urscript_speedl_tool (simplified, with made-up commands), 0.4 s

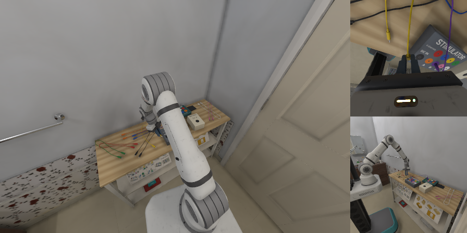R -117 690 543, 30 95 -12, 44 -2 90, 11. Base. Head -18 43. Camera 793, 0 68 73, 100 0 0

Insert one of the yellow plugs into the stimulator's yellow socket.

speedl(in_tool([-0.085, 0.114, -0.072, 0.00, 0.70, 0.07]), a=5)
rq_move(254)
set_base([0.000, 0.000, 0.000])
set_head([0.00, 0.00])
